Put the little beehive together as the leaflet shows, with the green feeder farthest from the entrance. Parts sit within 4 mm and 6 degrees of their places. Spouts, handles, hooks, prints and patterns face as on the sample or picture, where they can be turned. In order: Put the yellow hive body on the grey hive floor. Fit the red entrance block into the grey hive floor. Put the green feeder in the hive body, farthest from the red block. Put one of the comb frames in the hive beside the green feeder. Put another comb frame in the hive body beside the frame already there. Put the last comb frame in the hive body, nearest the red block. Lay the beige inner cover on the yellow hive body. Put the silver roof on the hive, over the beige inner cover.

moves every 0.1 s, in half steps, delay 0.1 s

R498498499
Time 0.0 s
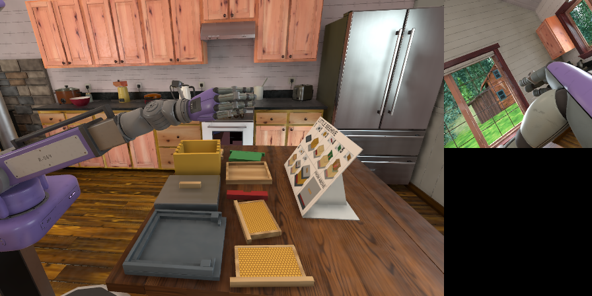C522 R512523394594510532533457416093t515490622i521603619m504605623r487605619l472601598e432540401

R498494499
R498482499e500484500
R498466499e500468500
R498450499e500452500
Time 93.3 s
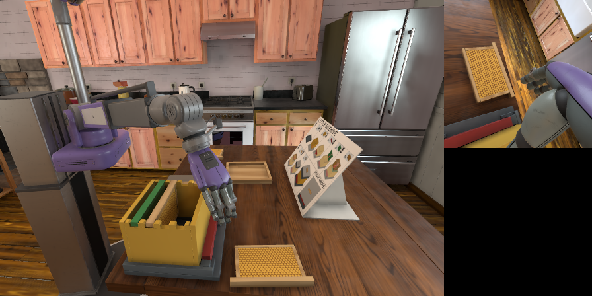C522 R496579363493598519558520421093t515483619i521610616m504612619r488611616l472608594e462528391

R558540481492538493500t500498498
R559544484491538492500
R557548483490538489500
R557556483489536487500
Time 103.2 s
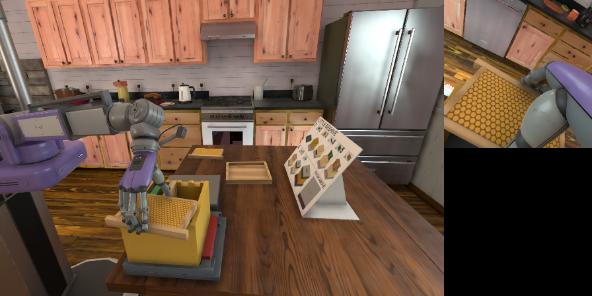C522 R461578355520598498476503403093t515486621i521606618m504606622r488608617l472597601e431533395

Rt500499499m500501499r500501499l500502499
Ri500500499r500501499l500502499
R498496499t500499499i500502499m500501499r500502499l500502499
R498486499503500499500t499496497i500505496m500505497r500505497l500505497
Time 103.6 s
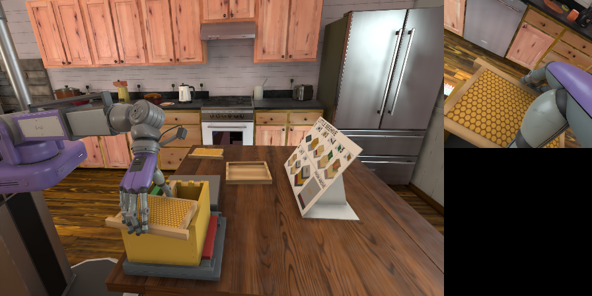C522 R461579355520598498476503403093t515484620i521608617m504608622r488610616l472599600e431533395

R498476496505500499500t501492494i500508494m500508495r500507495l500509494
R496478491515500495500t499494496i500508494r500507495l500508494
R495488485525500494500t500500501i500495503m500497502r500499501l500498501
R494494480533500492500t500507504i500488507m500490505r500493505l500492505
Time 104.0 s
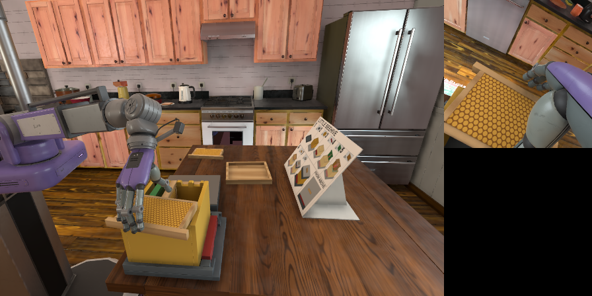C522 R461575354522597505476510403093t515479616i521616612m504615617r488617612l472607595e431529392

R493498477538500491500t501512506i500487507m500488505r500490507l500489506
R492500474538502491500t500511504i500489505m500488503r500490505l500492504
R491502473540502492500t500507502i500491503m500490501r500490503l500495503
R491504473540500492500t500505501i500491503m500490501r500489501l500499501
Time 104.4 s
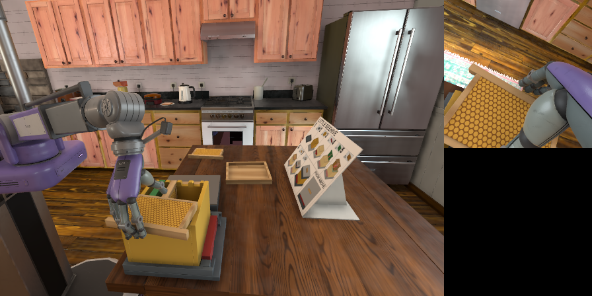C522 R460575350528591529477536410093t515490622i521601620m504601623r488606619l472596601e428525378

R492506474539500489500t500505500i500493502m500490500r500489500
R492506474538500491500t500507500i500492502m500490500r500489500l500497501
R491508473538502491500t500508500i500491502m500489500r500490500l500494502
R491508473538502491500t500510500i500490501m500489500r500489500l500492503
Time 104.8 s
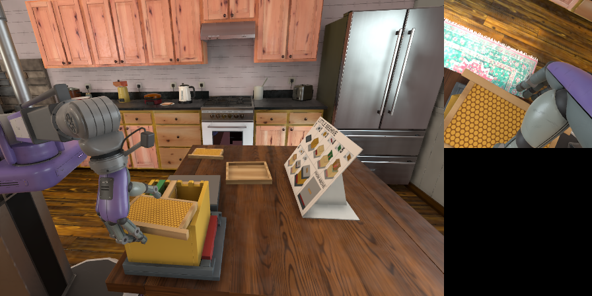C522 R458576346534578553480561423078t515497622i521591622m504589623r488592620l472594602e425525360

R492508474539500489500t500511500i500489500m500488500r500489500
R492508474539500489500t500511500i500490500m500488500r500489500l500503499
R491510476538500491500t500510500i500491500m500494500r500489500l500503499
R492510479538502491500t500509500i500495500m500495500r500495500l500499500
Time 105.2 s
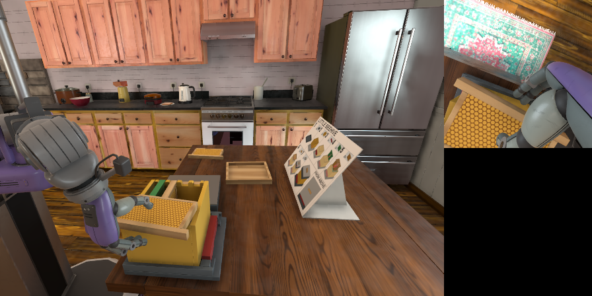C522 R457578341540558571485581443052t515510622i521578623m504575623r488579620l472590604e421529343

R494510480539502489500t500508500i500495500m500497500r500495500l500494502
R494510482539502489500t500509500i500495500r500496500l500494502
R495510485538500488500t500509500i500496500l500495502
R496510491538502488500t500501499i500496499m500498499l500494502
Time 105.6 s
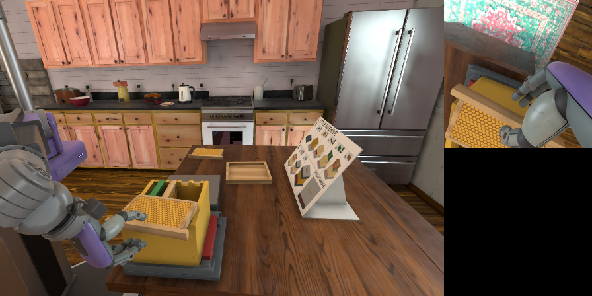C522 R456579338544533583490594468037t515520622i521572623m504571623r488572620l472585605e418537328

R498510496537502490500t500499500i500499500m500499500l500503499
R497508505537502490500t500501500l500501500
R500506512536500491500t500504499i500499500l500499500
R501504514530500493500t501512497i500495499m500498499l500493502
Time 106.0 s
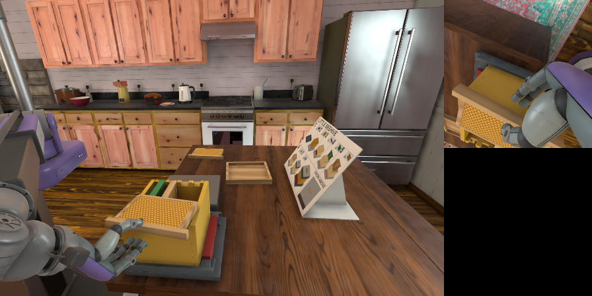C522 R456580337547507588498600493033t515522622i521570623m504570623r488571620l472585606e415548318

R502502513522502495500t500502500i500501500m500501500l500498500
R499500509512502496500m500501500l500492501
R500498504l500493501
hold
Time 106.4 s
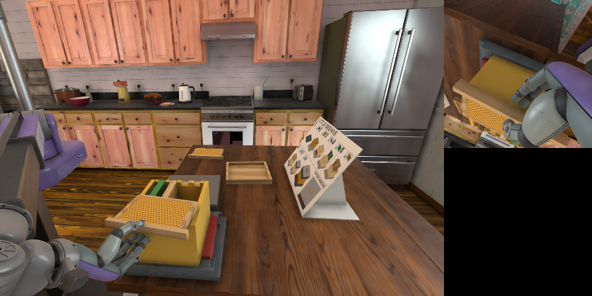C522 R456580339547493588501600507029t515526622i521570623m504570623r488571620l472578607e414555315

hold
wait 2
R500498504
hold
hold
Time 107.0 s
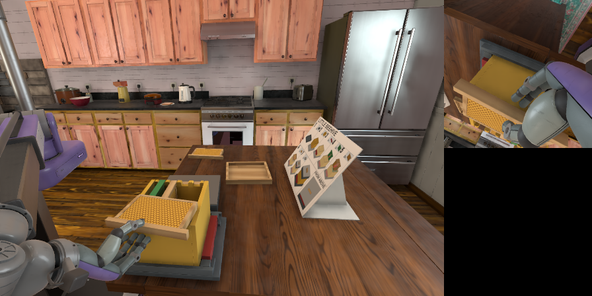C522 R457580339547493588501600507031t515525622i521570623m504571623r488571620l472573608e414555316

hold
R499500509498500499500
R502500515497500498500t500502500i500498500m500498500r500498500l500498500
R503500518t500505500i500495500m500495500r500494500l500495500
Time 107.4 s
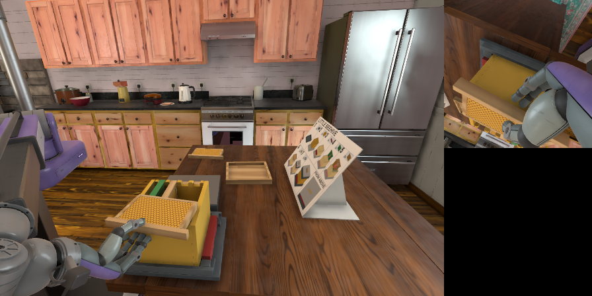C522 R457581340547494588502600506031t515525622i521570623m504571623r488571620l472573608e414555316

R503500514497500498500i500495500l500495500
R500500507t500505500i500494500m500495500r500494500l500495500
Rt500504500i500494499m500495500r500494500l500495500
Rt500504500i500494499m500495500r500494500l500495500
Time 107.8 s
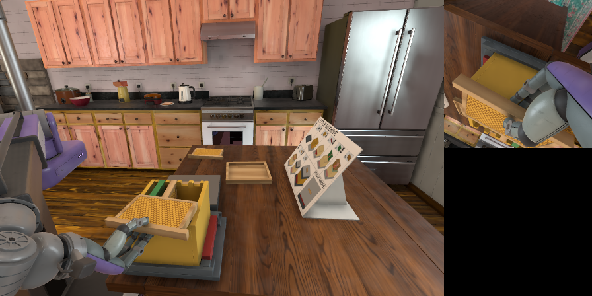C522 R457581343547495588503600504020t515530622i521565623m504565623r488564620l472567608e414555319

Rt500504500m500495500r500494500l500495500
Rt500499500i500502501m500497500r500499500l500495500
Rt501508497i500499500m500499499r500498499
Rt501515494i500495499m500498498r500497499
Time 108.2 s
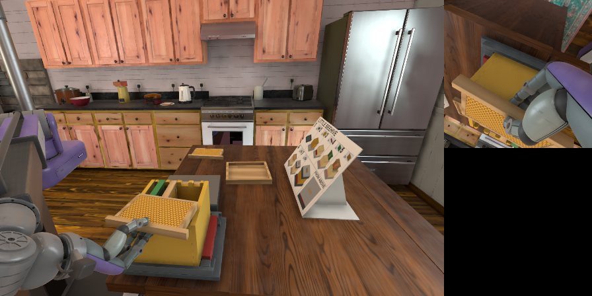C522 R457581342547495588503600504017t515530623i521563623m504561624r488561620l472561608e414555319

Rt502520493i499491498m500496498
Rt501518494m500495498r500496499
Ri499491498m500493498r501495498l500498500
hold
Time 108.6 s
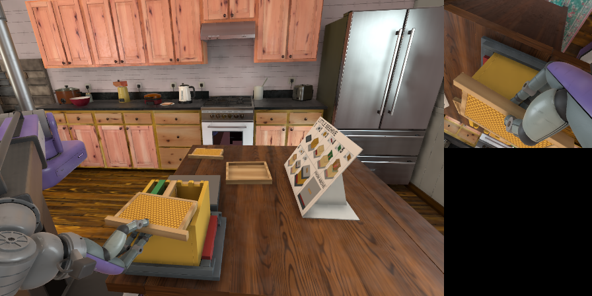C522 R457581342547495588503600504014t515533622i520562623m504562623r487561620l472560608e414555319

hold
Rt501518493i500492498m500495498r500497499
hold
R498496503500498500500
R500482504497496498500
R503464507490494494500
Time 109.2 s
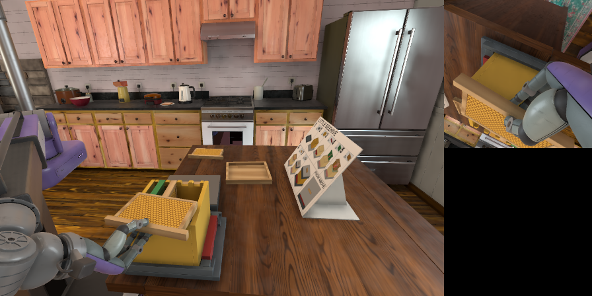C522 R457581343547495588503600504014t515532622i521561622m503561623r487560620l472559608e414555319

R505452510484488488500
R505446515480484483500
R509446517476482478500
R509448520474480477500
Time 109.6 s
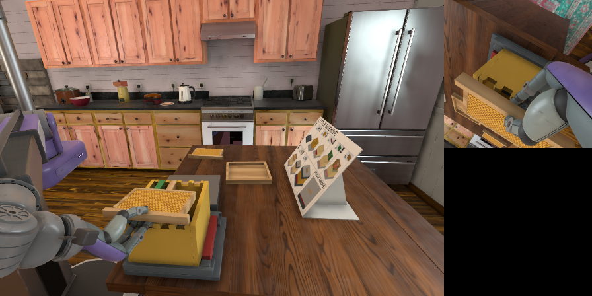C522 R458573344540501592510599495014t515532622i521561622m503561623r487560620l472559608e416546321

R508450521474480477500
R508454521474480477500
R508458521474480477500
R510460522476478478500
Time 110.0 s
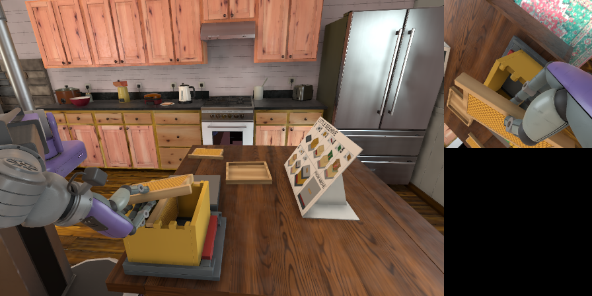C522 R459564348528513595528594479014t515532622i521561622m503561623r487560620l472559608e418535326

R509462524476478478500
R509464524476478478500
R507466523475478480500
R509468524473478479500
